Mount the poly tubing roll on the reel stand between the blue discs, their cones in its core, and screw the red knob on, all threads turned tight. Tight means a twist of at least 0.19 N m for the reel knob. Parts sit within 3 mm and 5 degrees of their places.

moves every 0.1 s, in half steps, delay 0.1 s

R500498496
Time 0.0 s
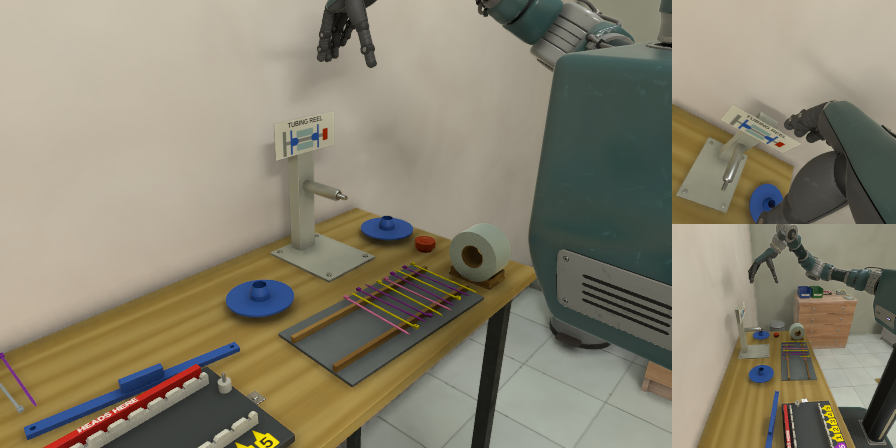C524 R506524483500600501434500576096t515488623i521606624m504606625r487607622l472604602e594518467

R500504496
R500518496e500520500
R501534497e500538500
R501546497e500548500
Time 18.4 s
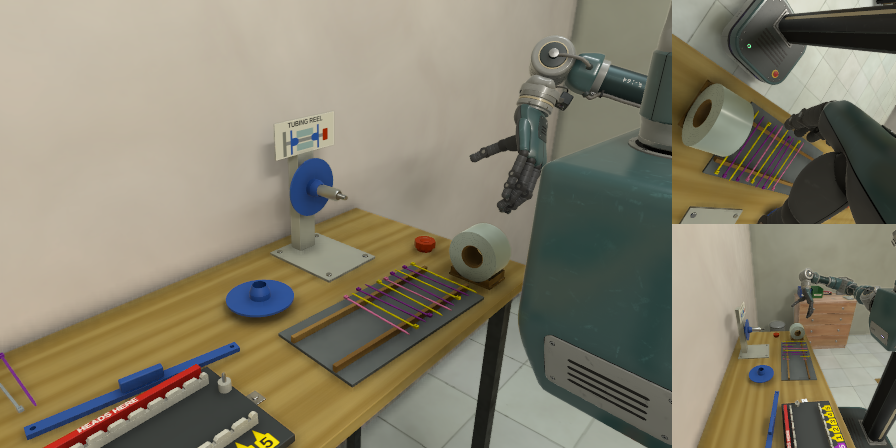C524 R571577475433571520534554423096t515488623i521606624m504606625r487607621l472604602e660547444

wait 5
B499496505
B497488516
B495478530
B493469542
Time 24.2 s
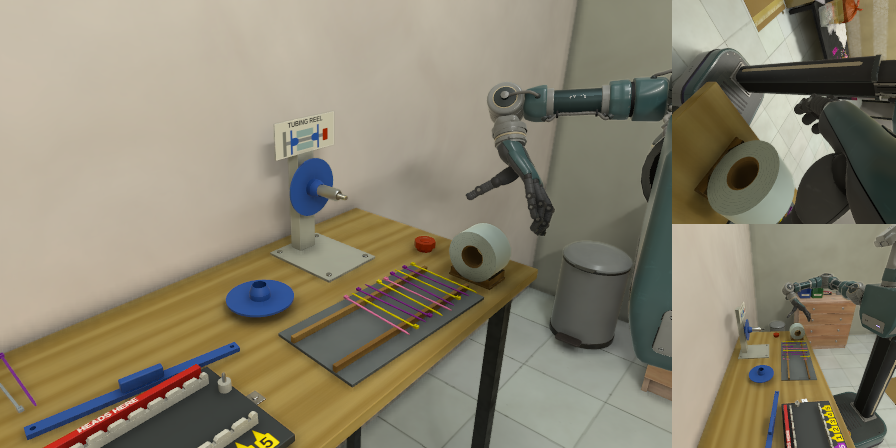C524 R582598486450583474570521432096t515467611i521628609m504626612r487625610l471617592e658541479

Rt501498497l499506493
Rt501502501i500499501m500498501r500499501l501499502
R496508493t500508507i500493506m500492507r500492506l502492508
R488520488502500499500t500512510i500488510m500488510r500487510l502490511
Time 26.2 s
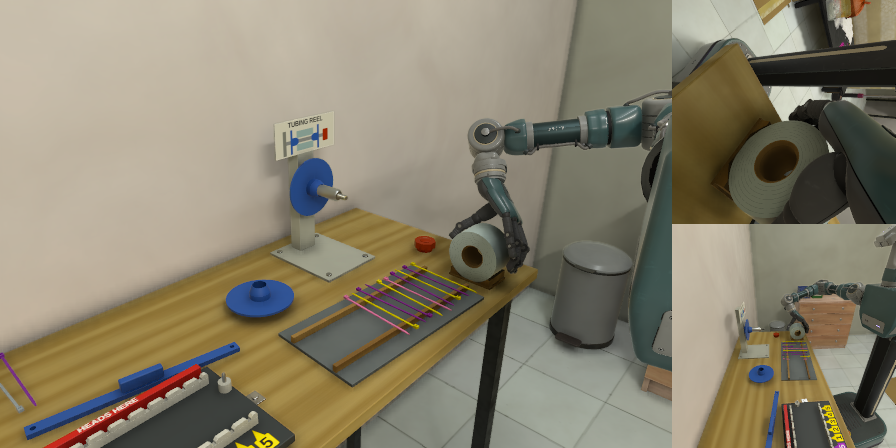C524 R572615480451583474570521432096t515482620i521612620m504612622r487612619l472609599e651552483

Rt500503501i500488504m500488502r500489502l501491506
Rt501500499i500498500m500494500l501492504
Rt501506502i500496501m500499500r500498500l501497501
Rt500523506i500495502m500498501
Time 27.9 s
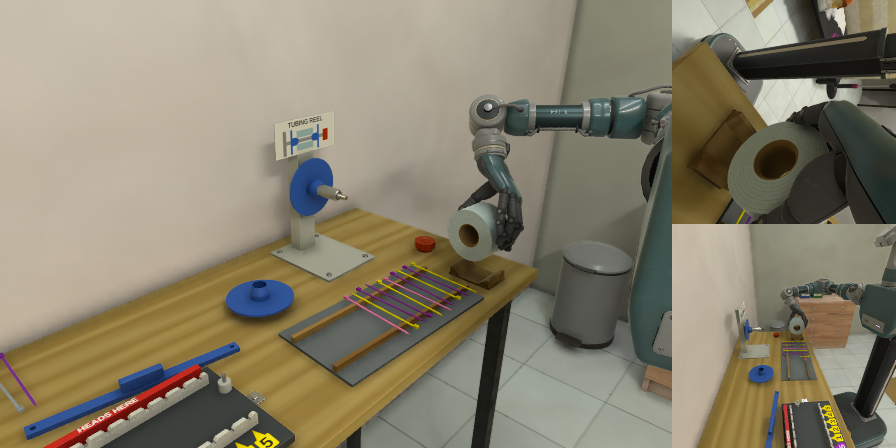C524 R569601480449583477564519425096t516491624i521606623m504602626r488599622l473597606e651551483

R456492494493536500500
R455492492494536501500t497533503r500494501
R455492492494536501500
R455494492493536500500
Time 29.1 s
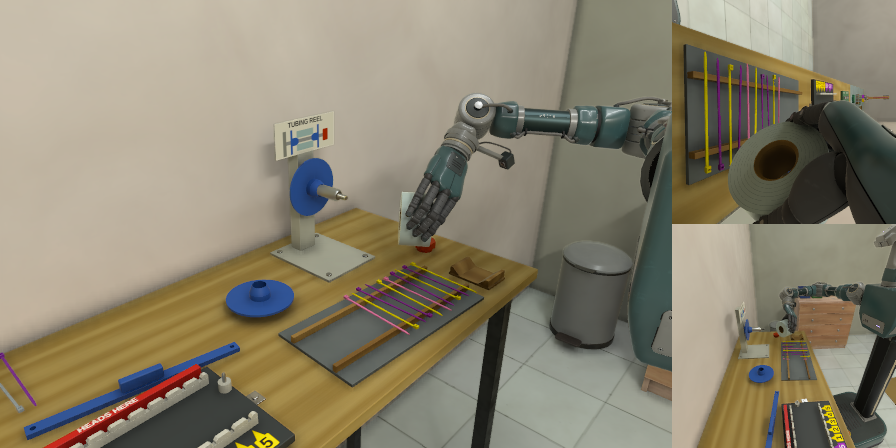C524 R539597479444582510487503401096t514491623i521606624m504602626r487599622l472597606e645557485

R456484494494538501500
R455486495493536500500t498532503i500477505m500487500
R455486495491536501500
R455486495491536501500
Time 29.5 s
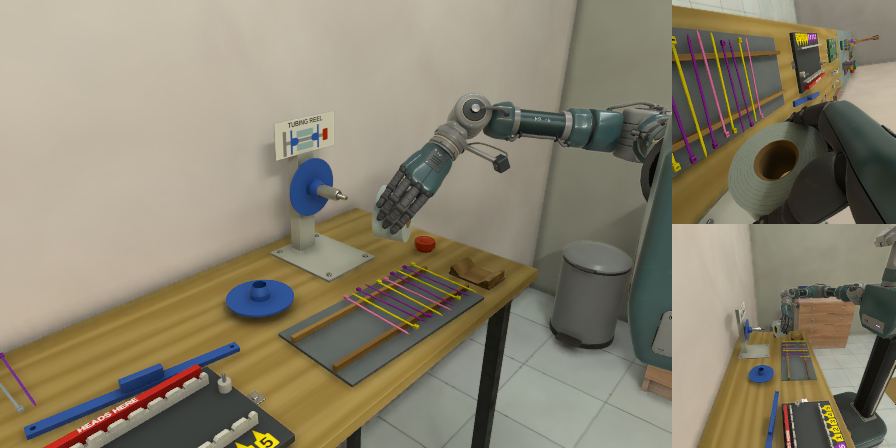C524 R529594479448583521460498408096t514491623i522606624m504602626r487599622l472597606e640560486

R456486494494536501500
R458486493496534500500
R466488495496528500500
R474490495496522500500
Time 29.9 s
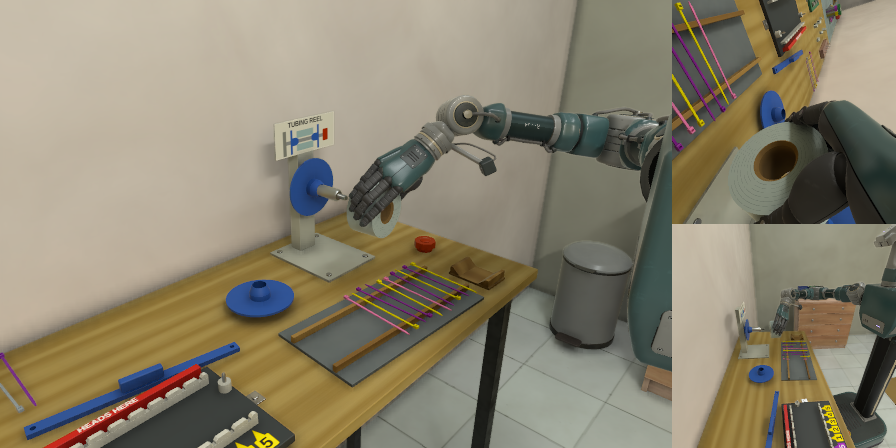C524 R520591479455584529438494422096t514491623i522606624m504602626r487599622l472598606e634563487

R485492495496514500500
hold
R501498497
hold
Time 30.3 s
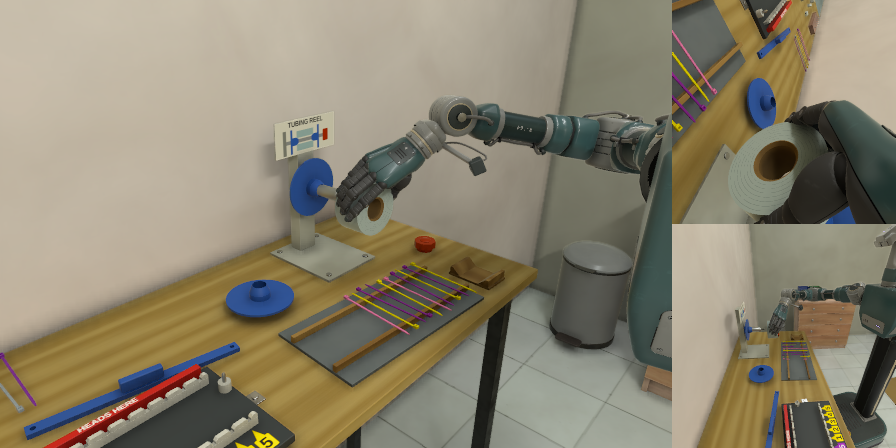C524 R517590478457585531431492428096t514491623i522606624m504602626r487599622l472598606e632564488

R501498497503500501500t499531504i498476505
R496498500503498501500
R492496507502496503500
R483496515502494503500e488500503
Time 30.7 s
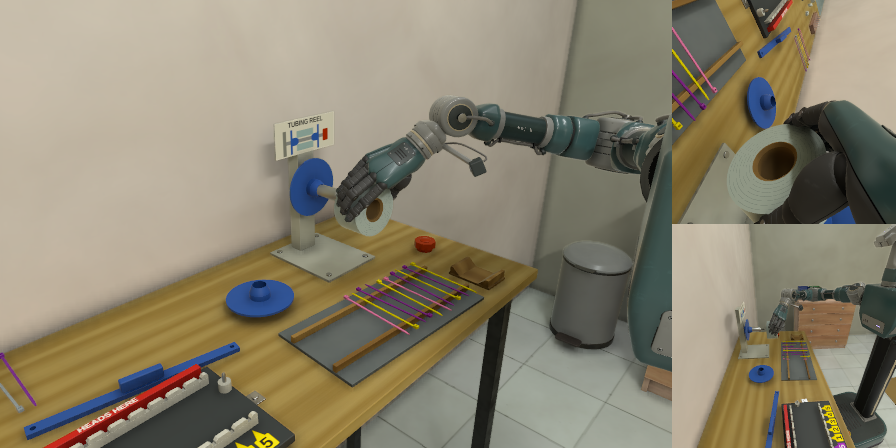C524 R516591479457584532432492427096t514491624i522604625m504600626r487597623l472598606e631564488

R477496523504496502500
R468496529504496502500
R465498531504498502500
R462498534504500502500
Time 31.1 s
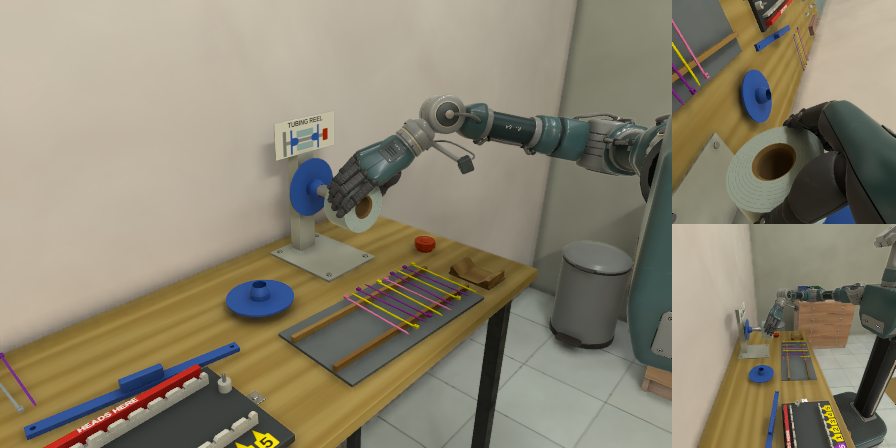C524 R510590485454583532435493425096t514491624i522604625m503600626r487597623l472598606e625566488

R464500533504500502500t500530503i498479503m501490500r501495500
R466500530502500503500
R471500525502500503500
R478500518505500504500
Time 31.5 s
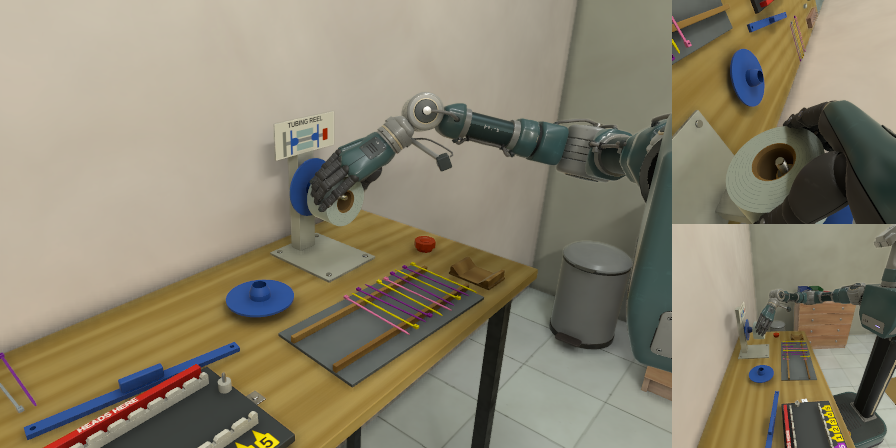C524 R502591493452582533435492424096t514491624i522603625m504600626r488597622l472598606e617569488

R486502511i498481504r501496501
R492504510504502502500
R494506509
Ri497479504r501494501
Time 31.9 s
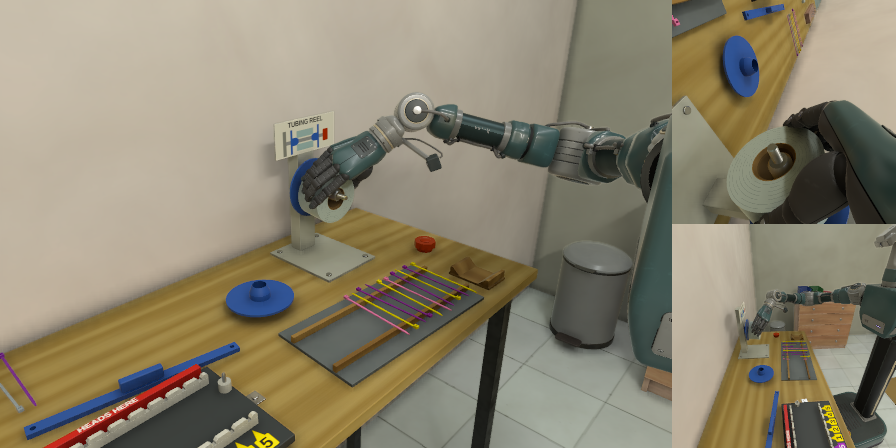C524 R499590495450579535435493424096t513491624i522604625m503600626r488598622l472598606e615570488

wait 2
R501508502t502519503i498486503m501493500r500496500
Rt500504501i499497501m500498500r500499500l500501500
Rt500499500i500501500m500501500r500501500
Ri500501500m500501500r500502500l500501499
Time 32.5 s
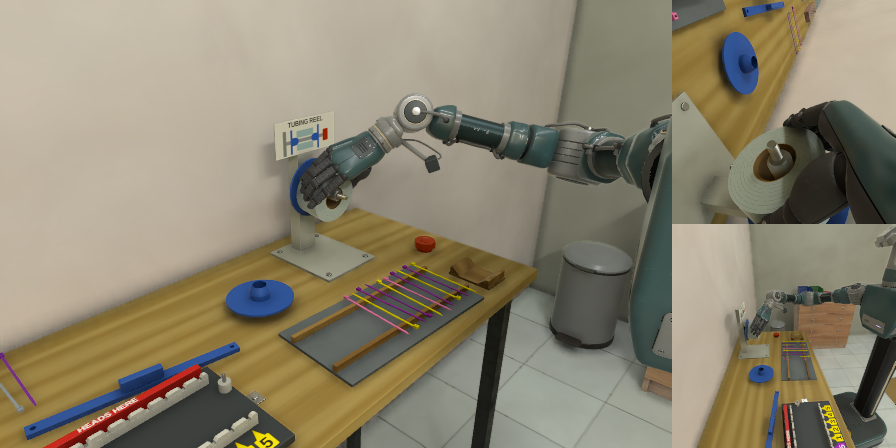C524 R499591496450579535435493424096t512489623i522607624m503601625r487599622l472599605e615570488

R500506500t501499500i499500500m500502500r500502500l500502499
R500504500t501500500i499500500m500502500r500502500
Rt502496498i499504497m501507498r500507499l500507496
Rt503493496i499510494m501510496r500512496l501507495
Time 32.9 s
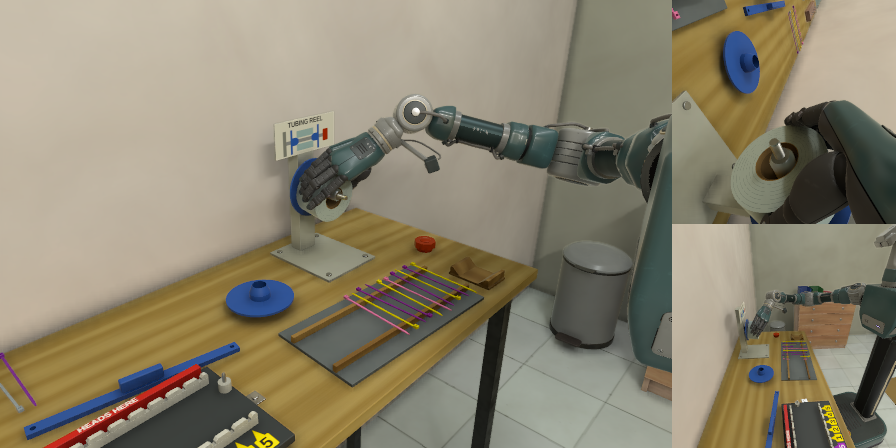C524 R499591496451580535435493424096t512487622i523610623m503605625r487603622l472601604e615570488

Rt503493496i498510493m501508497
Rt500497498i498509493l500506496
Ri499500498l499504498
Rt500501501i500495503
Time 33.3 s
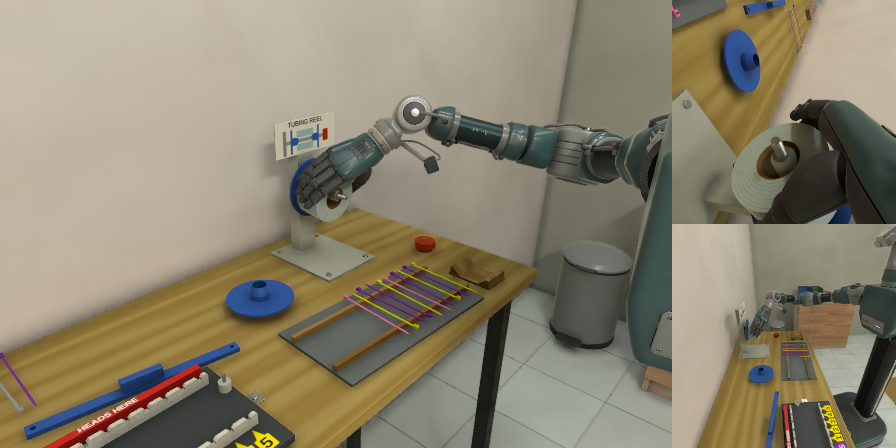C524 R499592496451580535435493424096t514481619i521618616m504613622r487613618l472610598e615570488

R501496495t500499499i500496502m500503498r500503498l500503498
R506492494t501496498i500499500m500504497r500504498l500503497
R511486491r500503498
R517480485
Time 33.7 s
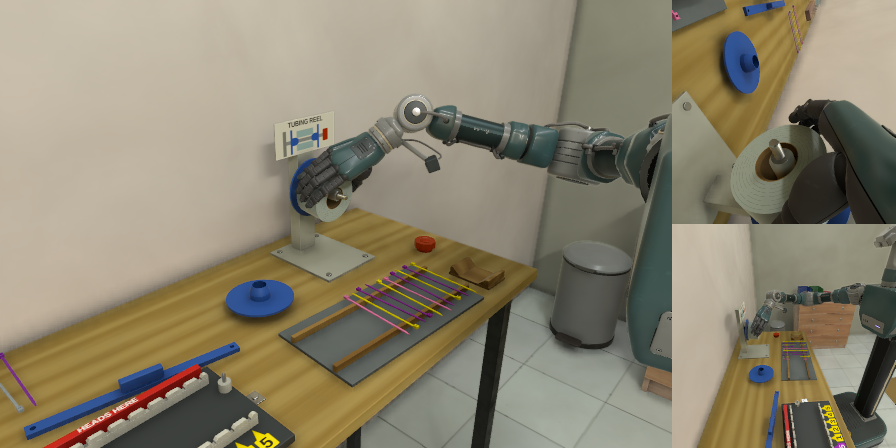C524 R500590496451580535435493425096t515478618i521615618m504616619r487616616l472611597e616569488

R521476480i500501500
R527470475
R535464472
R541460471
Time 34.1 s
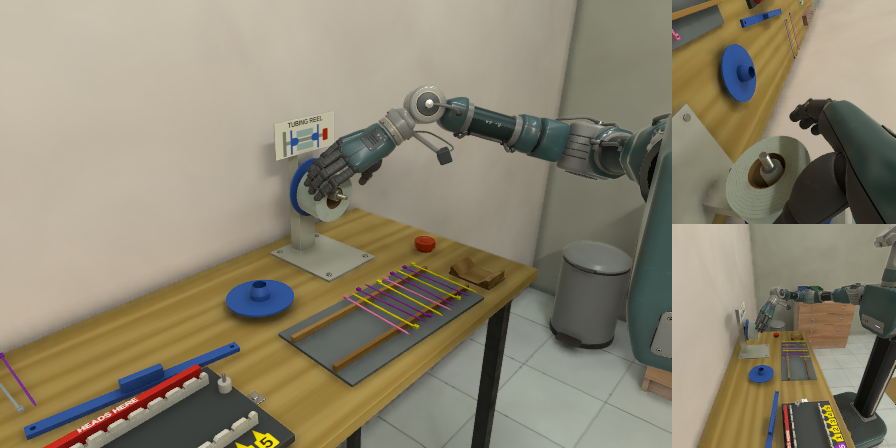C524 R506584491451579535435493425096t515478618i521616618m504617619r487617616l473611598e622566489

R543458471499502498500t500504502i500496502m500497502r500496502l499491506
R545460473497504495500t500510506i500491506m500491506r500491506l500487508
R541464480498506492500t500512506i500489506m500489506r500488505l500487508
R537470487498508492500t500512505i500488505m500488504r500488504l500491504
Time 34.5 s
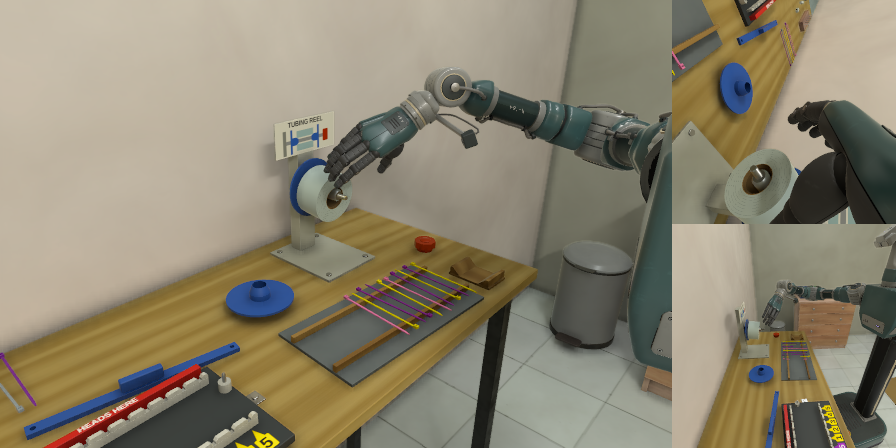C524 R515576486454581536432494427096t515485622i521610623m504609624r487609621l473598606e629561489

R531476493498506492500t500512503i500486503m500488502r500488501l500491503
Rt500510501i500489500m500489500r500488500l500492502
R505498497499502498500t500511500m500488500r500488500l500490502
Rt500510500m500489500r500488500l500487501
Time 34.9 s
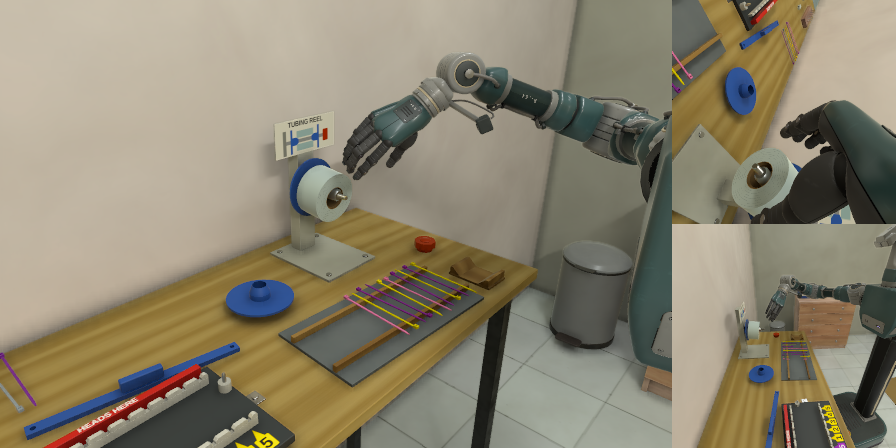C524 R519573485458583536430496429079t515499625i521591627m504595625r487593621l473587609e631559489

Rt500511500i500495499m500488500r500488500l500487500
R501498497t500511500i500489500m500488500r500488500l500489500
Rt500510500i500488500m500488500r500488500l500496500
Rt500509500i500488500m500488500r500488500l500495500
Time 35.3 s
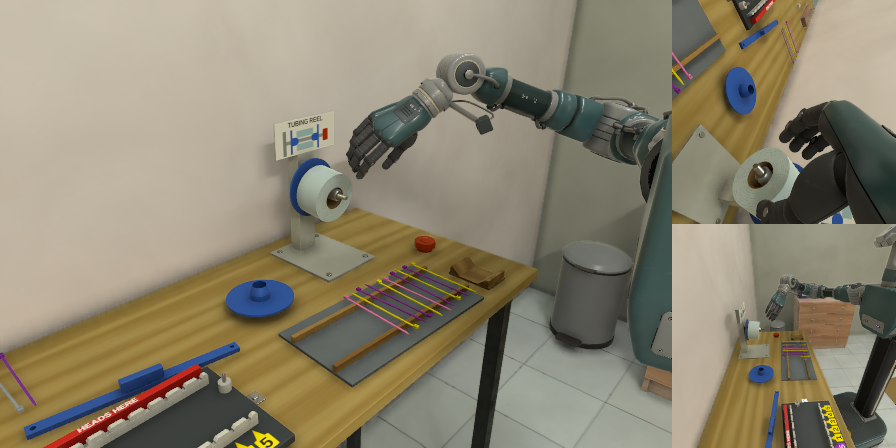C524 R519573485458583536430496429054t515512625i521582625m504580625r487579622l472573609e631559489

Rt500510500i500488500m500488500r500489500
Rt500510500i500488500m500495500r500495500 B501501500
Rt500509500i500495500m500495500r500497500 B502507502
Rt500505500i500496500 B505515506
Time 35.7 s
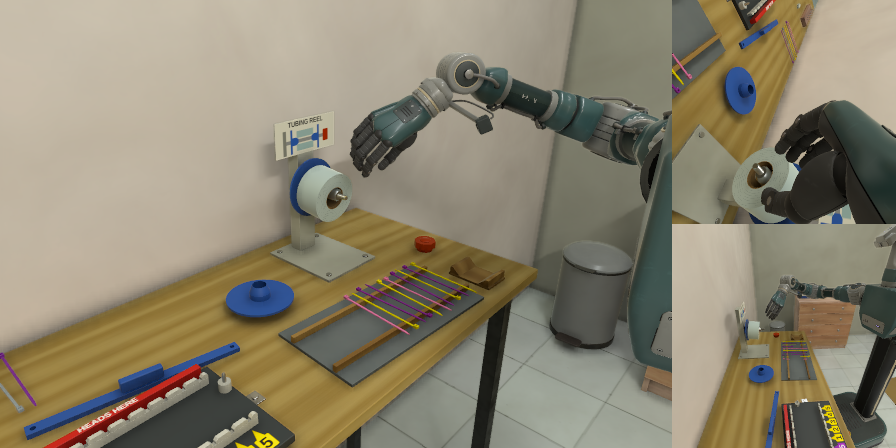C524 R519573485458583536430495429032t515523625i521569625m504570625r487569622l472570609e630559488

Rm500498500 B509525511
Rm500499500 B512534514
Rt500501500 B515542517
R500498496 B517549520
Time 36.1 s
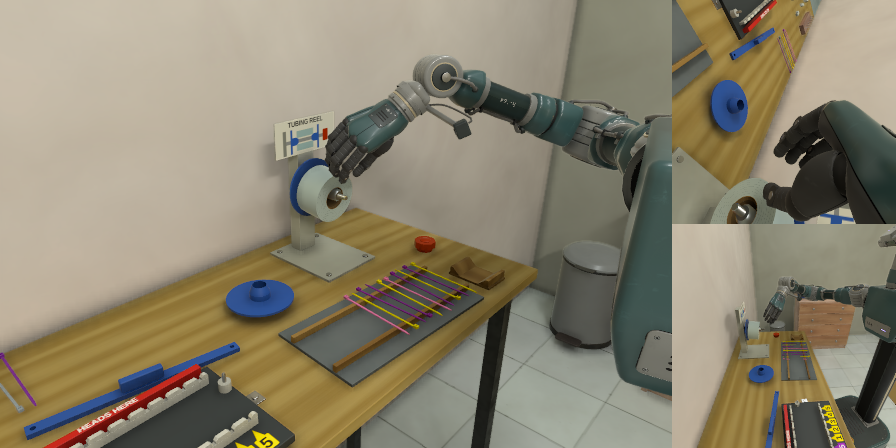C524 R502573472457583534433496426027t515525625i521567626m504568625r487568622l472570609e613559480

B519555522
B520559524
B521562525
B522564526
